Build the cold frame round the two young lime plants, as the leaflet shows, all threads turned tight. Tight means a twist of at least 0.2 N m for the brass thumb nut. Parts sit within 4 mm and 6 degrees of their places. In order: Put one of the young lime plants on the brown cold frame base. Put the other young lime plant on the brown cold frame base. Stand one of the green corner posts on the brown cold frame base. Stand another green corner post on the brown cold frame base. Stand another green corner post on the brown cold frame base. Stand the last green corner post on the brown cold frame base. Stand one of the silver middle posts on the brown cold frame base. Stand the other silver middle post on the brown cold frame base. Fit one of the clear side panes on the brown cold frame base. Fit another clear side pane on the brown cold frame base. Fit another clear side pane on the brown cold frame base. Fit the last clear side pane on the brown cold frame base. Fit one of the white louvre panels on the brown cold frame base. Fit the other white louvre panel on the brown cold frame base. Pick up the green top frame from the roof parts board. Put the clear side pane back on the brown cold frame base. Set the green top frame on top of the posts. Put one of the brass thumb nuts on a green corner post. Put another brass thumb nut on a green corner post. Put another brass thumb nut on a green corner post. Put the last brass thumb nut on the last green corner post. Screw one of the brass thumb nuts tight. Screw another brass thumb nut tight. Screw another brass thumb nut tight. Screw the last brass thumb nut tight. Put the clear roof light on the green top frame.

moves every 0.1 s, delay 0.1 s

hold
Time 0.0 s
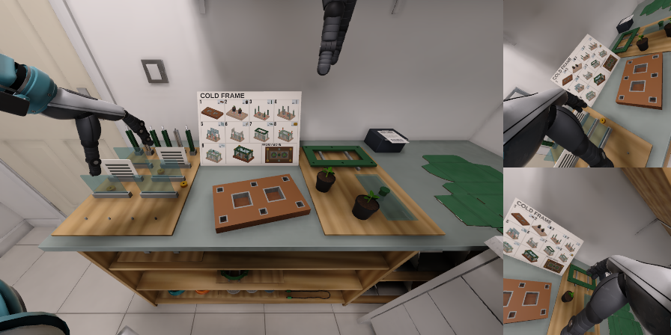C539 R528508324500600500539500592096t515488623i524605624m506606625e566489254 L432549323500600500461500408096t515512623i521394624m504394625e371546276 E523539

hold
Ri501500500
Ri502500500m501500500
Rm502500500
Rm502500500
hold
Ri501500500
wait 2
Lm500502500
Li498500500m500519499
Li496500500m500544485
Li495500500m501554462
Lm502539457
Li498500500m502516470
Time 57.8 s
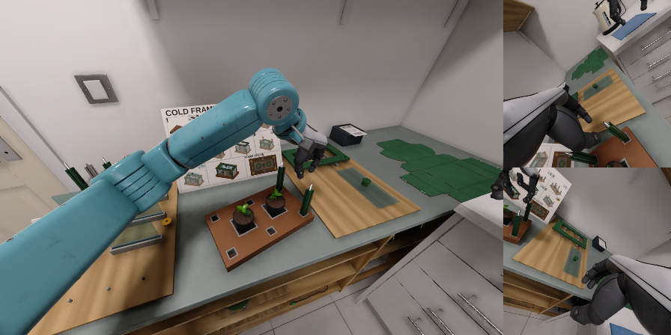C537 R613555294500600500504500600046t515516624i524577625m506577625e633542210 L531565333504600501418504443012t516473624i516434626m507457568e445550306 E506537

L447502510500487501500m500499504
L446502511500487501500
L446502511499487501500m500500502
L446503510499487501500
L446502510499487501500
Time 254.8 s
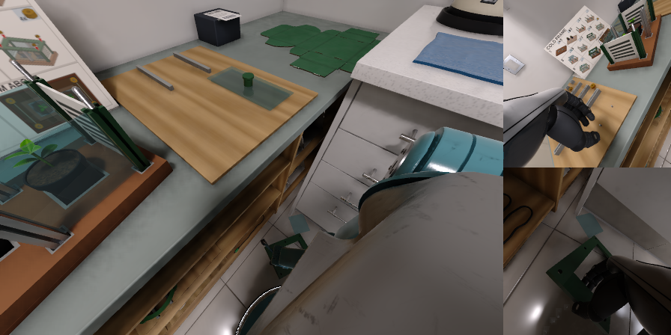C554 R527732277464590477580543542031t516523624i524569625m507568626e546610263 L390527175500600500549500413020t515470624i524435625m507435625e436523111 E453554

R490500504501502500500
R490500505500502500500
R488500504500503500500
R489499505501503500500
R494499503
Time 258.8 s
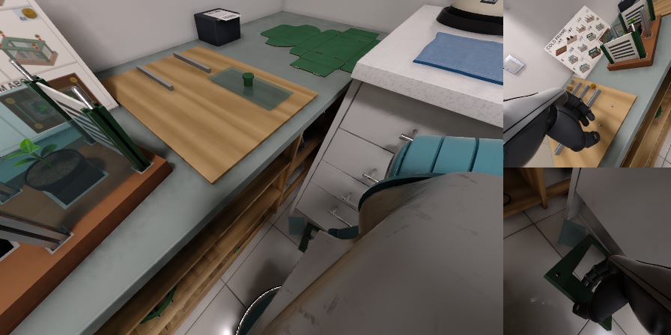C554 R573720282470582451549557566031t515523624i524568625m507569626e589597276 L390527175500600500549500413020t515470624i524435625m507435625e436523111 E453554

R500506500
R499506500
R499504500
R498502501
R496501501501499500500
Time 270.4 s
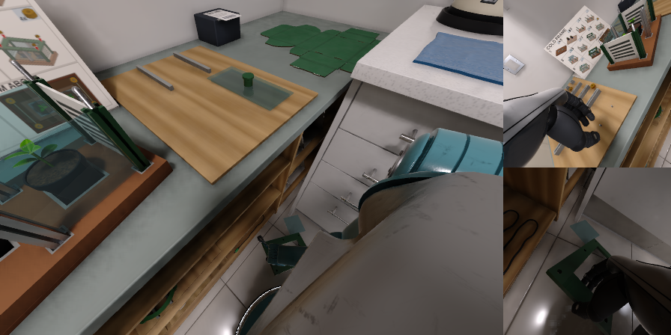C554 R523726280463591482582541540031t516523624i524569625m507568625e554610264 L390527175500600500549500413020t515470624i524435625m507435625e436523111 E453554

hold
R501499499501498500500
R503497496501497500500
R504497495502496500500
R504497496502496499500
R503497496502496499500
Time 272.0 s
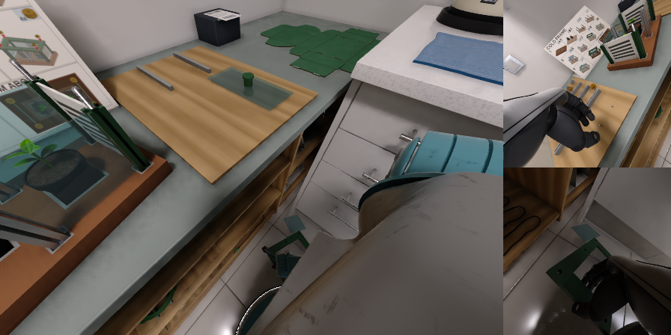C554 R530723273466592479574539554031t516523624i524569625m507568625e563608259 L390527175500600500549500413020t515470624i524435625m507435625e436523111 E453554

R506497496501494500500
R507498496501495499500
R507498496501494500500
R508497494501494500500
R510498493501494499500
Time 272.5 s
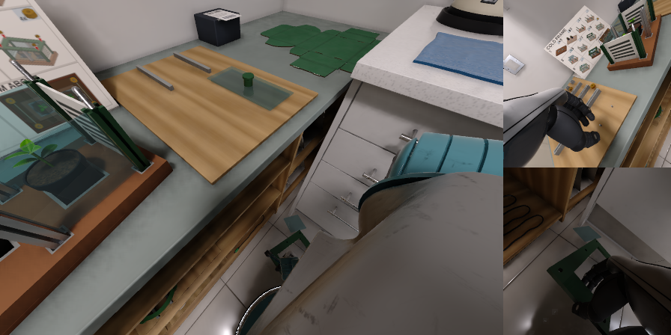C554 R533722271468592478569539561031t516523624i525570626m507568625e567607258 L390527175500600500549500413020t515470624i524435625m507435625e436523111 E453554

R512498491500493499500e510497501
R513498490500493499500e511497501
R512498492500494499500
R509498495501495499500t510532490i497485495m498480491
R510498496501495499500t516531490
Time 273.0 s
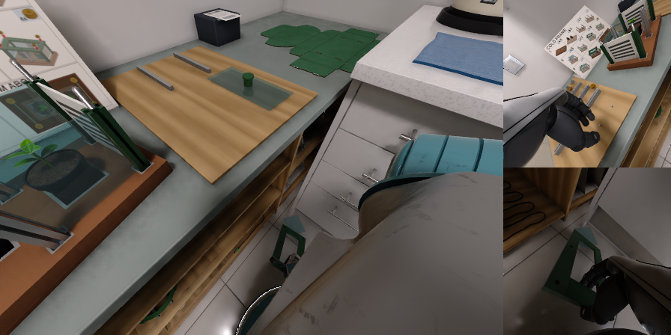C554 R538721268471592475563538568028t501525622i525566625m508570626e572605258 L390527176500600500549500413020t515470624i524435625m507435625e436523111 E453554

R509497496500495500500
R506498498500497500500t515532490
hold
hold
Rt511533489i497483494
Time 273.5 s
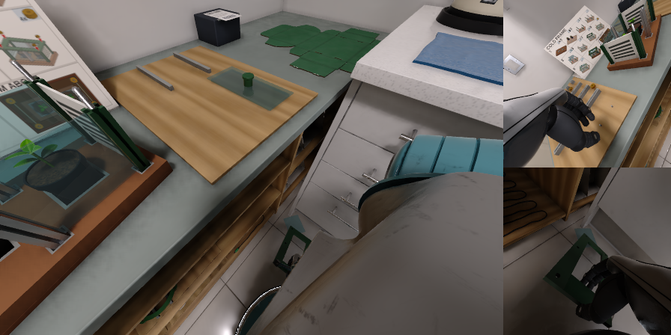C554 R541720267473592473559538571030t509524624i525568625m507570626e575604258 L390527176500600500549500413020t515470624i524435625m507435625e436524111 E453554

hold
R500499502t512533489
R500499508
R500500513t513534488
R500500515
R500499515
R500499515t504535488i497480494m499484493
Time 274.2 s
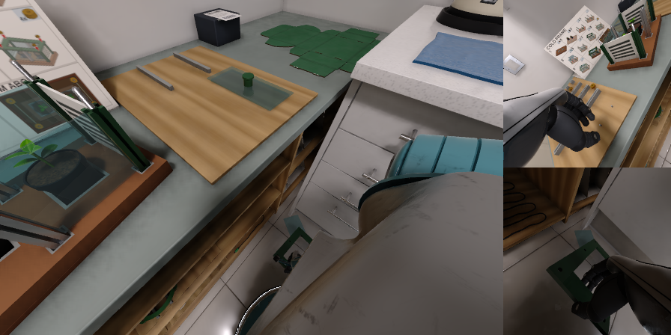C554 R541720271473592473559538571031t517522625i525569625m507567625e575604260 L390527176500600500549500413020t515470624i524435625m507435625e436524111 E453554

R501500512
hold
hold
hold
B498504495
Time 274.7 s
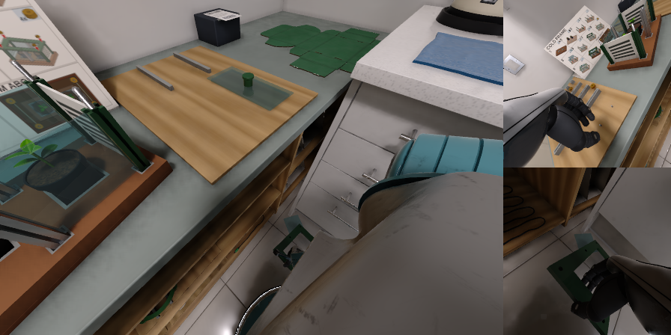C554 R541720276473592473559538571031t517522625i525570625m507567625e575604262 L390527176500600500549500413020t515470624i524435625m507435625e436524111 E453554

Rt502535488 B494515482
B491528468
B489532464
B491524472
B496510488
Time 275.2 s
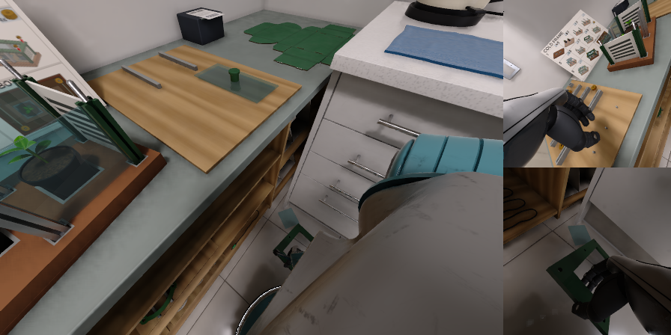C554 R541720276473592473559538571031t516522624i525569625m507568625e575604264 L390527176500600500549500413020t515470624i524435625m507435625e438524112 E453554

hold
hold
hold
hold
hold
R497501501500501500500
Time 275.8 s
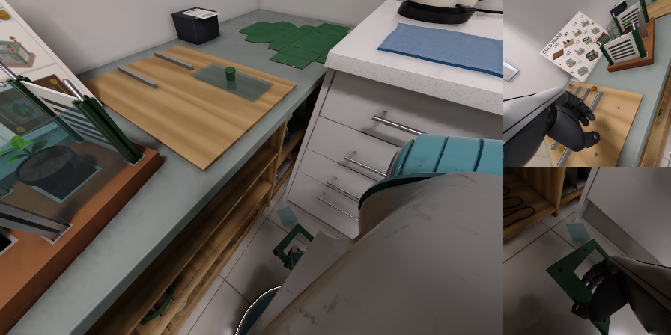C554 R541720275473592473559538571031t516522624i525569625m507568625e575604262 L390527176500600500549500413020t515470624i524435625m507435625e436524111 E453554

R494502503500503500500
R488503506500504500500
R484505508500506499500
R480507509500508499500
R478508509500509500500
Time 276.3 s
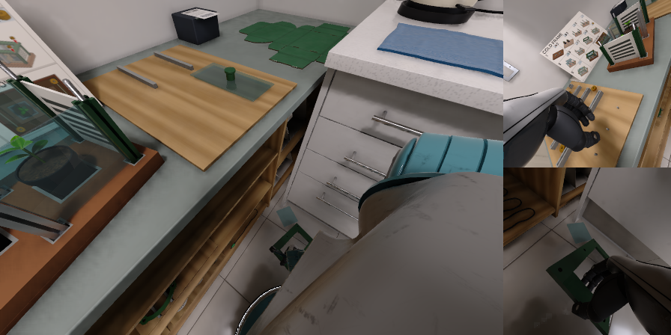C554 R538722277471592474562539568031t516522624i525569625m507568625e571606263 L390527176500600500549500413020t515470624i524435625m507435625e436524111 E453554

R478507511500509500500
R478507511499508500500
R479507510499508499500
R482506508500507499500
R487504506500505499500
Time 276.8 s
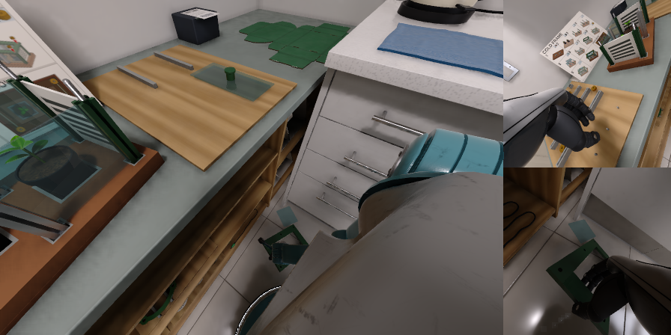C554 R525726283467592478573540556031t515523624i525569625m507568625e556610266 L390527176500600500549500413020t515470624i524435625m507435625e436523111 E453554

R491503504500503500500
hold
R498500501
hold
hold
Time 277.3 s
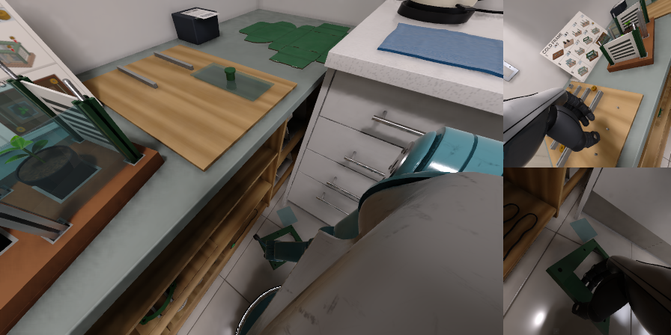C554 R521728285466592479575540552031t515523624i525569625m507568625e550610268 L390527176500600500549500413020t515470624i524435625m507435625e436524111 E453554

hold
Re501500504
hold
Re502500510
Re502500512
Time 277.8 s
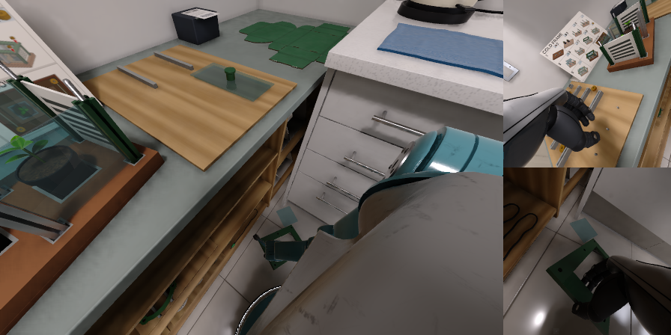C554 R521728285466592479575540552031t515523624i525569625m507568625e550610269 L390527176500600500549500413020t515470624i524435625m507435625e436524111 E453554

Re501500512
R499504501499502499500
R497509504499503498500
R496510503
R497507504500501499500
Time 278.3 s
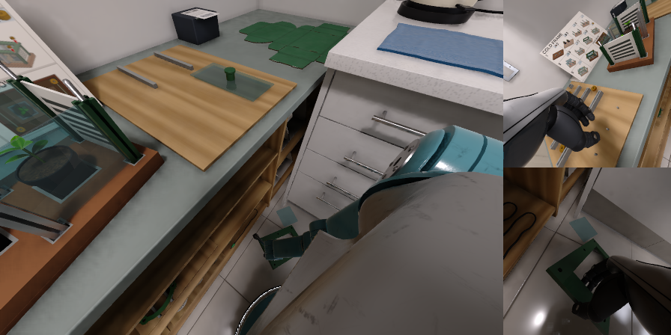C554 R520730286466592479577540550031t515523624i525569625m507568625e545610274 L390527176500600500549500413020t515470624i524435625m507435625e436524111 E453554

R498503507
R497500509t505535488e474495506
R497499508e481496505
R497498508e494499504
R498499505501499500500e502501502
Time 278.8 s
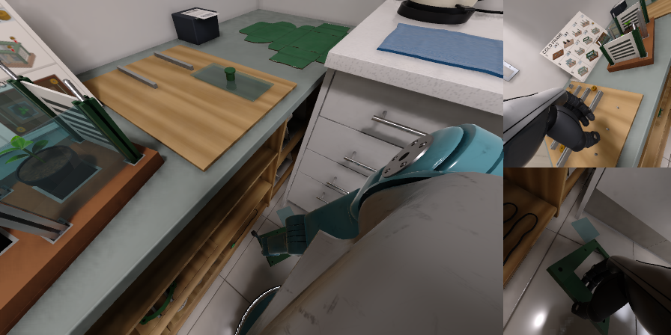C554 R519731289466592479578540549031t516522625i525569625m506567625e531608276 L390527176500600500549500413020t515470624i524435625m507435625e436524111 E453554

hold
R500500501502498500500
R500500500503497501500
R501501500504497501500
R501501500504497501500e498500497
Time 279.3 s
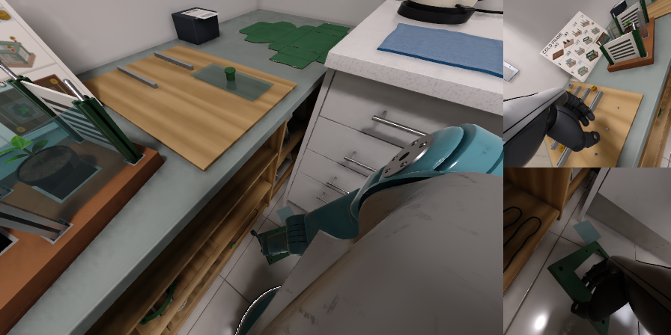C554 R518731291466592481576539552031t518522625i525570626m506567625e533609276 L390527176500600500549500413020t515470624i524435625m507435625e436524111 E453554

R501500500504496502500
R499500500504495502500t500535487i497479493m499486493e500500496
R501500499
Re495499498
R501499500501499500500
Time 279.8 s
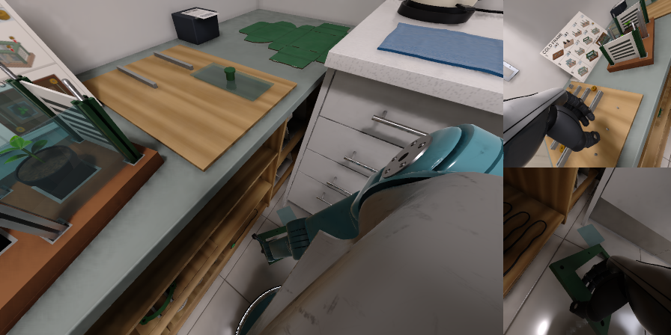C554 R518732290464592484572538558031t520522625i524570626m506566624e533609274 L390527175500600500549500413020t515470624i524435625m507435625e436523111 E453554

Rt498535487i497479493m500487494
Re498500499
R500500501
Rt497535488
hold
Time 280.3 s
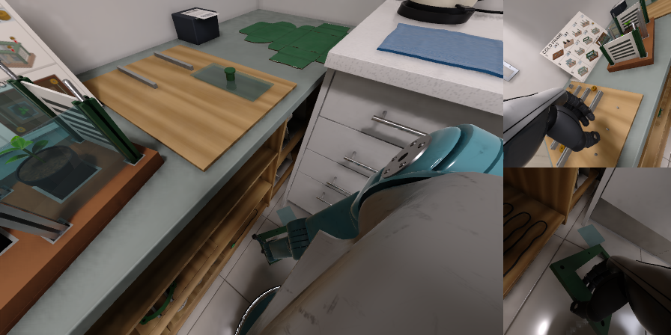C554 R518732290463592484571539559031t519522624i523570626m506566625e533609274 L390527176500600500549500413020t515470624i524435625m507435625e436524111 E453554

hold
R500499500501498500500e508501501
Rt496535487e511502501
R501500500501497500500
R499500501502497500500
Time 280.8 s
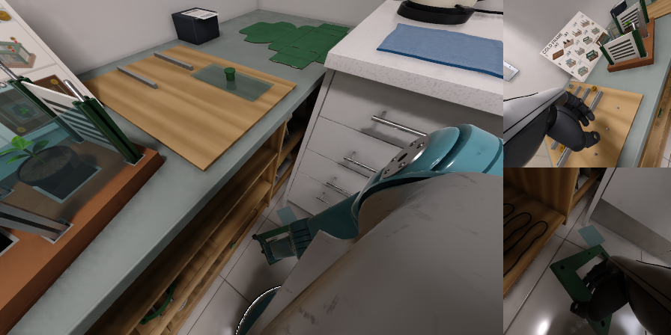C554 R518732290464592484571539560031t519522625i523570626m506566625e535609275 L390527176500600500549500413020t515470624i524435625m507435625e436524111 E453554

R499500501502497500500
R499500501502497500500t494535488m500487495
R500500501
R500500500501498500500
hold
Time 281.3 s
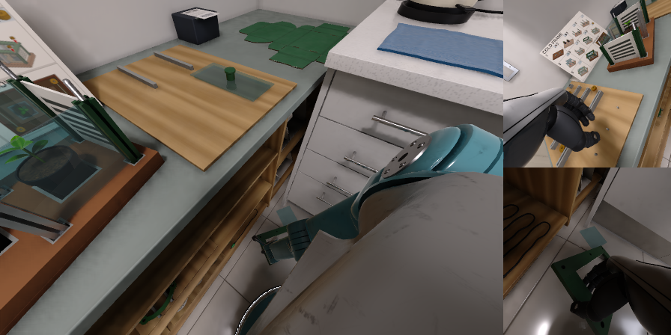C554 R518732290464592484569538562031t518522625i522570626m506566625e534609274 L390527176500600500549500413020t515470624i524435625m507435625e436524111 E453554

R500499501
Rt493535487e501500500
hold
hold
Rt492535487
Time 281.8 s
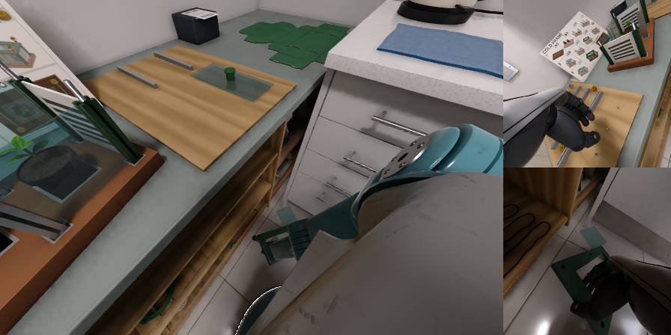C554 R518732290463592484568538562031t518522625i522571626m506566625e534609274 L390527176500600500549500413020t515470624i524435625m507435625e436524111 E453554

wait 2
R500499500503498500500t491535487i500479493
R499499499505498500500
R499498498e510502497
R499497499503499501500
R500496500503498501500
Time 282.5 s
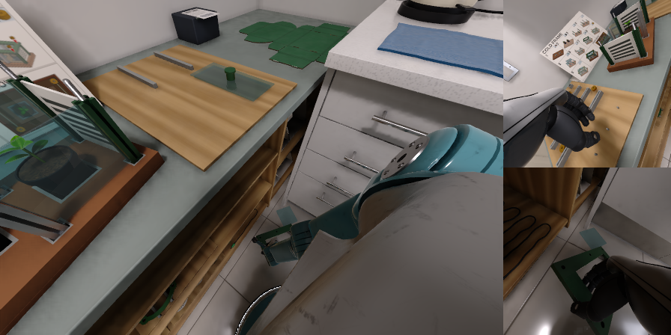C554 R518731290463592487569536563032t518522625i523571626m506566625e536609273 L390527176500600500549500413020t515470624i524435625m507435625e436524111 E453554

R499496499t490535487
R499496498502497499500
R498496496502496499500
R498496495502495499500
R497496495502495499500t489535486
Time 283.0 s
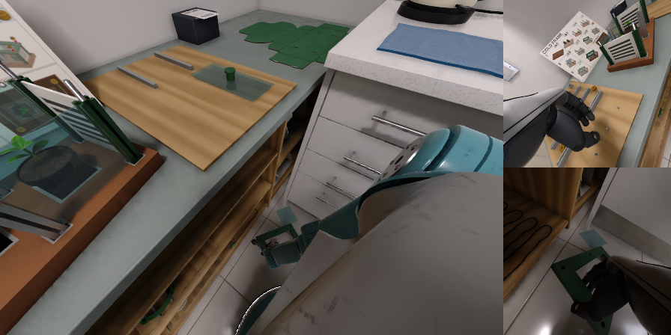C554 R517729288464592488568535565032t517522625i523571626m506566625e543610273 L390527176500600500549500413020t515470624i524435625m507435625e436524111 E453554

R497496494502495499500
R497496494502494499500
R498496495502494499500
R498496495501494499500
R500496496501494499500
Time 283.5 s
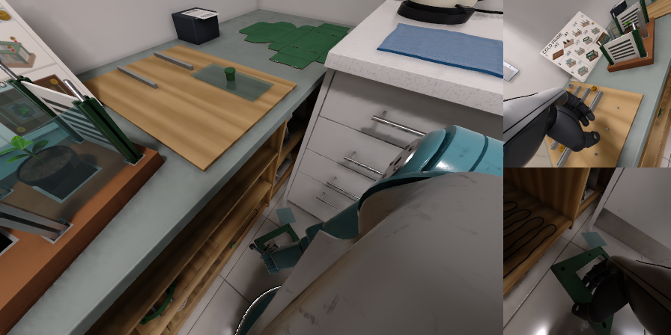C554 R516728285466593487565533569032t515521624i523571626m506566625e546610272 L390527176500600500549500413020t515470624i524435625m507435625e436524111 E453554

R501496496501494499500m501488496
R501496496502493499500
R500496496502493500500
R502496497501493500500
R504496498501493499500
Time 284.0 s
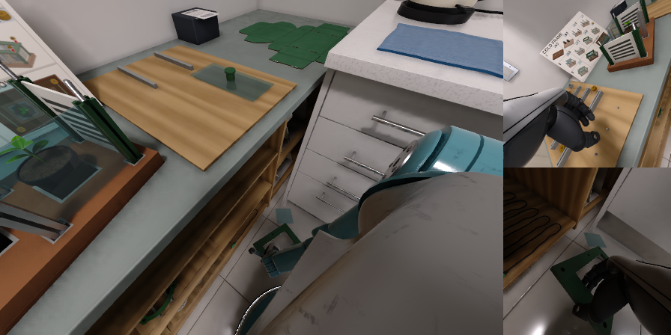C554 R516726282468593485560533573033t514521624i524571625m507567625e550610272 L390527176500600500549500413020t515470624i524435625m507435625e436524111 E453554

R504496498502493499500
R503495498502493499500
R505495499501493499500
R505497500501494499500t496536487i498480494m499488495
hold
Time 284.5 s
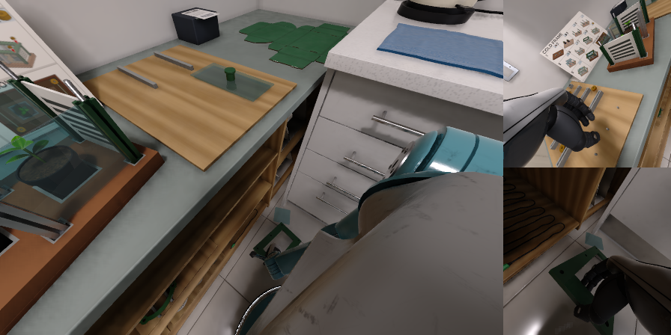C554 R518724280471594481554533578032t507522624i524569625m508568626e555610272 L390527176500600500549500413020t515470624i524435625m507435625e436524111 E453554

Rt510532491i498484495m498483493
Rt521528493m497480491
Rt524529493i497487495
hold
R501500497500501500500t520532491i496484495
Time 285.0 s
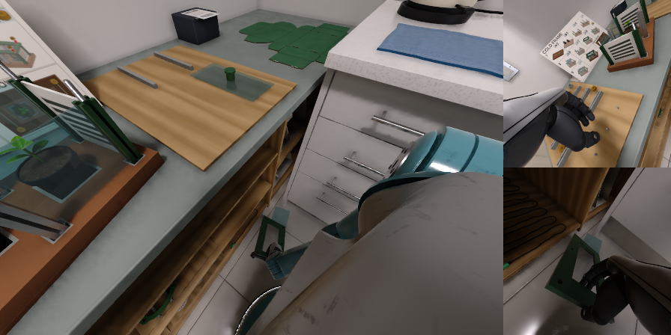C554 R518724280471594481552532580029t502524622i525567625m508570626e556610272 L390527176500600500549500413020t515470624i524435625m507435625e436524111 E453554

R501501495
R501501495499502500500t512534489i497481494m498483493
R501500496499502500500
R502499496499502499500
R502499496499502499500
